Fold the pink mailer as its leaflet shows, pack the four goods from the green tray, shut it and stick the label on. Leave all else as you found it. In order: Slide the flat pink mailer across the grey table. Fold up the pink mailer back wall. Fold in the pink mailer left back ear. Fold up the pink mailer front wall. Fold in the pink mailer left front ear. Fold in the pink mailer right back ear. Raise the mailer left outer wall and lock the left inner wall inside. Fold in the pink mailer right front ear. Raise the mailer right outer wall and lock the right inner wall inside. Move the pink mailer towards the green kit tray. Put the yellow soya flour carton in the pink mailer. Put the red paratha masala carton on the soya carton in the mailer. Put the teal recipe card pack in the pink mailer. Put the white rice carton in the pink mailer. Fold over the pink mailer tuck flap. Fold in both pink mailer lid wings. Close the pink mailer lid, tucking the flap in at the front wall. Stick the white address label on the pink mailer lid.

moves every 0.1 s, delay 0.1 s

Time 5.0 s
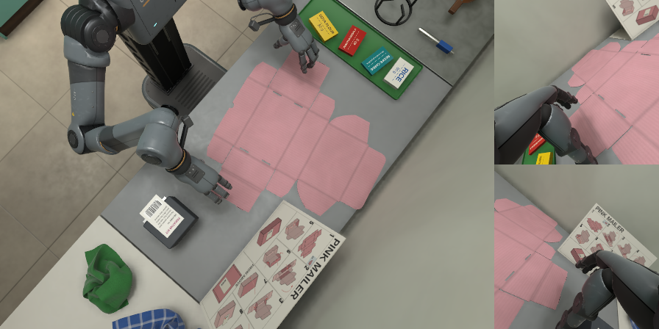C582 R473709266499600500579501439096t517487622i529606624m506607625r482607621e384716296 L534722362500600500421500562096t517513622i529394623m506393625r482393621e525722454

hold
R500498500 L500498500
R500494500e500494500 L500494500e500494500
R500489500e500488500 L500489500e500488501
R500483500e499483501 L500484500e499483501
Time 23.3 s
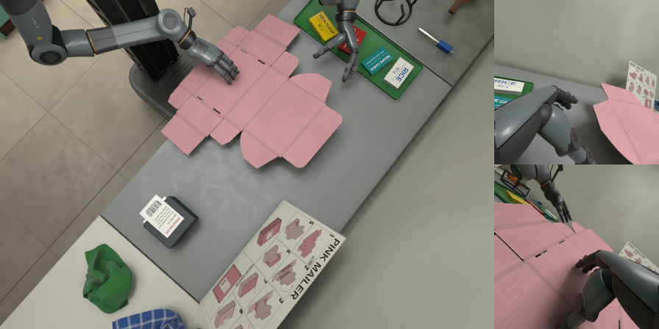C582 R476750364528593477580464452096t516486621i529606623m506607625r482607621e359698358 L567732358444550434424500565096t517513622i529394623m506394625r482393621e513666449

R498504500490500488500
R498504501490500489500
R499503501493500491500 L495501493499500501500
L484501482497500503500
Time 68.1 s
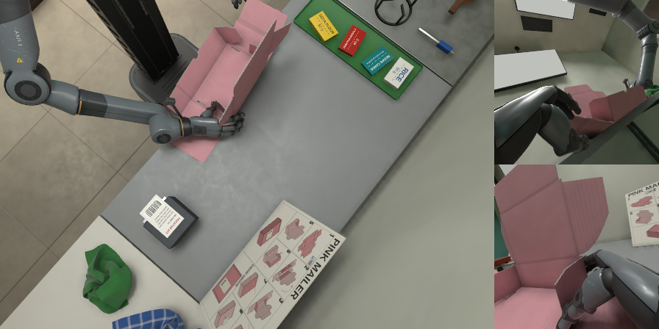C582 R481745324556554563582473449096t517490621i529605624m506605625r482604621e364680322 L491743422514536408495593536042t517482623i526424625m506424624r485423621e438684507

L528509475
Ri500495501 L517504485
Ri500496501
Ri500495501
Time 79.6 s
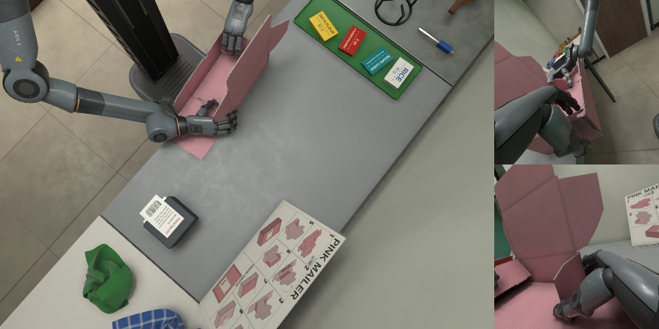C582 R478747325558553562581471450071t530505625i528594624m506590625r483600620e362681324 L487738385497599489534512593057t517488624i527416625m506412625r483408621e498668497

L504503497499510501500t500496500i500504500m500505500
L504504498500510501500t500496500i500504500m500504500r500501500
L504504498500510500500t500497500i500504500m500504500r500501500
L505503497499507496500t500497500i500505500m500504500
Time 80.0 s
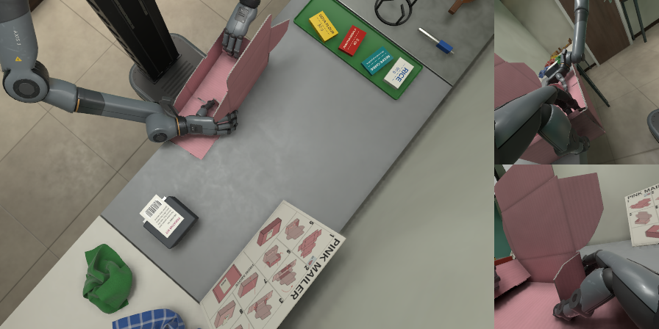C582 R478747325558553562581471450071t530505625i528594624m506590625r483600620e362681324 L488739384494599488546513588050t517484624i527418625m506417624r483408621e504663492

L507504495497502490500t500497500i500505500m500504500r500501500
L507504494496499485500t500497500i500505500m500504500
L507504494495499483500t500497499i500505499
L508503494495499483500t500496499i500505499m500503499r500501500
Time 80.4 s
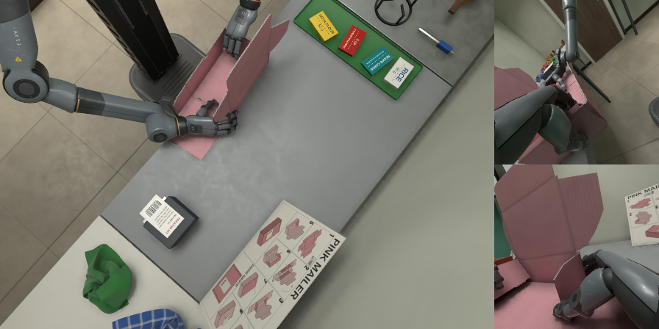C582 R478747325558553562581470450071t530505625i528594624m506590625r483600620e362681324 L490740383506599484554510584042t517480624i526422625m506422625r484410621e503665492

L509503494494498483500i500505499m500503499
L510502494494499483500i500504500m500503500
L511502494494499482500t500497500i500505500r500501500
L511502493493499483500t500496500m500502500
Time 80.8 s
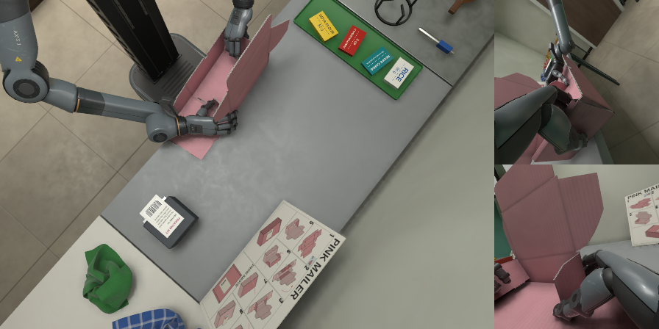C582 R478747325558553562581471450071t530505625i528594624m506590625r483600620e362681324 L494741380531592476554504584036t517477623i526424624m506425624r484411621e495673495

L511503494492500483500t500494500i500506500m500502500r500501500
L512504494492500483500t500493499i500506500m500503500r500501500
L511505494492500484500t500492498i499507499m500503499r500502500
L509506496493500488500t500491498i499508499m500504500
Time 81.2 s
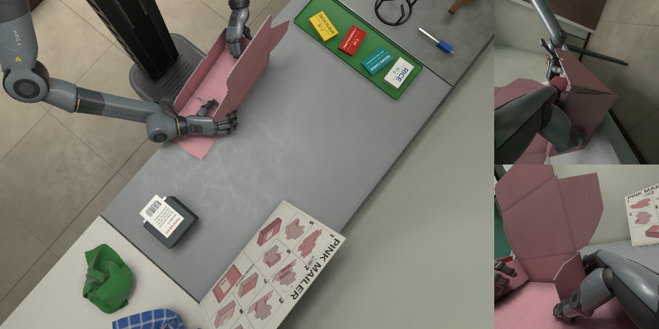C582 R478747325558553562581470450071t530505625i528594624m506590625r483600620e362681324 L499741377553578466554500584030t517474623i526428625m506428624r484411621e482681498

L506506498t500491498i499508499m500504500r500502500
L504506499499500498500t500491498m500503500r500502500
L504507499t501489497i499508498m500503499r500502500
L504507500t501487497m500503499r500502500
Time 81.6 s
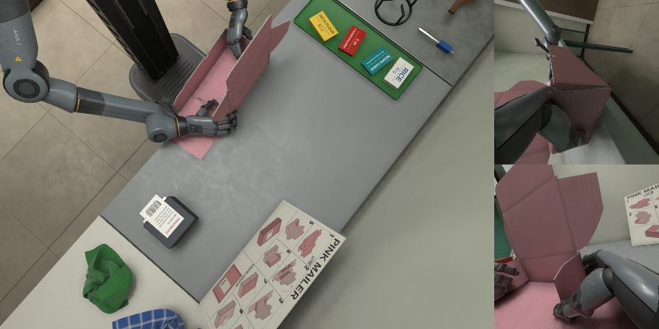C582 R478747325558553562581470450070t530505625i528594624m506590625r483600620e362681325 L501742376561569461554500584023t517472622i525432624m506432624r484414621e474685498

L505508500t501486496i499508498r500503500
L505508500t502486496i499508498
L505508501t502485496i499509498m500502500r500503500
L505509501t503484496i499510498r500503500
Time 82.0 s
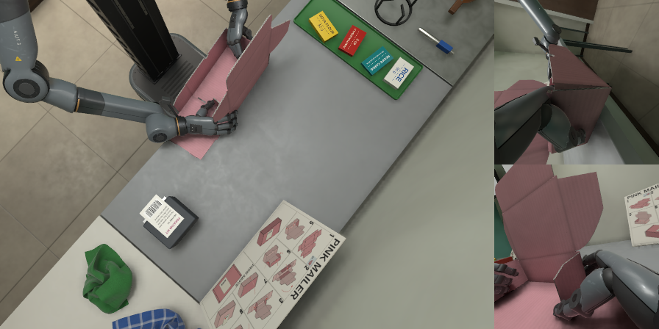C582 R478747325558553562581470450070t530505625i528595624m506590625r483600620e362681325 L501742377561570462553500585020t516470622i525433624m506435623r484416621e474685498

Lt503483495m500503499r500503500
L505509501t503482495i499511497r500503500
R499513502 Lt503481494i499512497m500503499r500504500
Lt503480493i499513496m500503499
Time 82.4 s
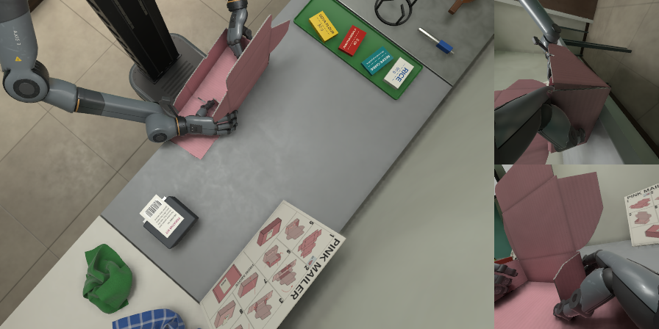C582 R478747325558553562581470450070t530505625i528595624m506590625r483600620e362681325 L501742377561570463553499585018t516469622i525434624m506436623r484420621e474685498

Lt503479493m500504499r500504499
Lt504478493i499513496r500504499
Lt504478492m500504499r500504499
Lt504477492i499514496r500503500
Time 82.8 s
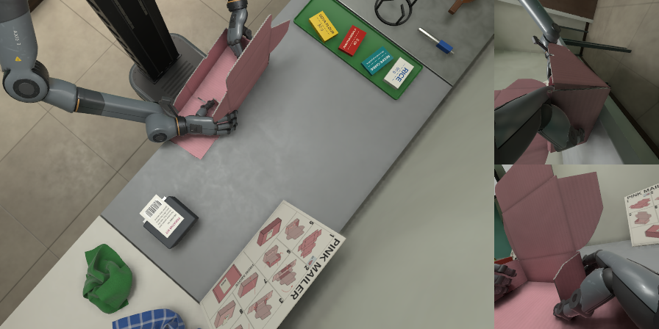C582 R478747325558553562581470450070t530505625i528595624m506590625r483600620e362681325 L501742377561570463552499585016t515468622i525435624m506437623r485424620e474685498

Lt504476491i499514495r500503500
L505510500t505475490i499515495r500503500
Lr500503500
Li499514495r500503500
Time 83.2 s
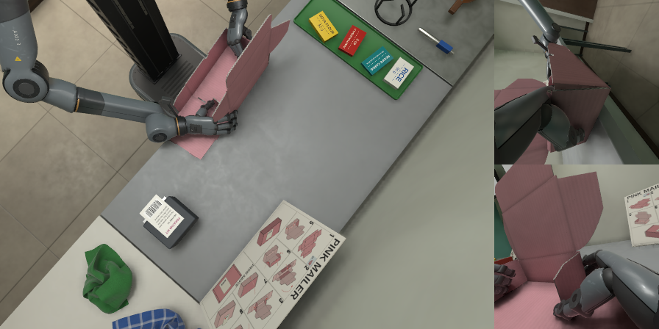C582 R478747325558553562581470450070t530505625i528595624m506590625r483600620e362681325 L501742377561570464552499585014t515468622i525436624m506438623r485429620e474685498

hold
L504510499r500503500
Lt504477491
L504510498
Lt504480493i499511496m500503499r500502500
L503510498t504482494i499510497m500502499
Lt504484495i499509498m500501500
Li499508498r500501500
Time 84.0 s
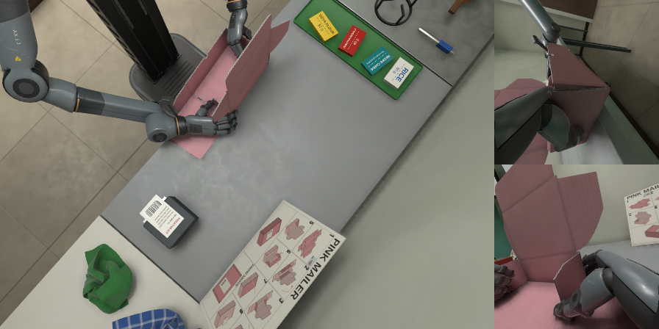C582 R478747325558553562581470450070t529505625i528595624m506590625r483600620e362681325 L501742377561570464552499585015t515469622i525436624m506438623r486434620e474686498

L504508498497502500500t502492498i500504499
L504504497495502501500t500499500i500500499m500500499r500499500
L503500497493502502500t500499500m500499500
L503497497493502502500t500500499i500499500r500498500
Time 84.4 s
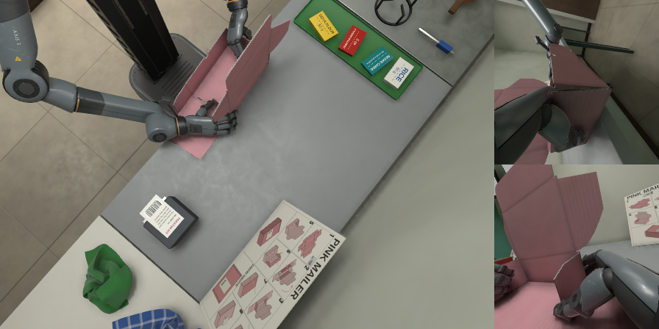C582 R478747325558553562581470450070t529505625i528595624m506590625r483600620e362681325 L501742377559570461552503585019t515471623i525435624m506437623r486434620e474685498

L502495497497502502500t500498499
L501494497502502502500t499498499i500499500m500499500r500498500
L500495497504501502500t499500500i500497500m500496500r500497500
Lr500499500
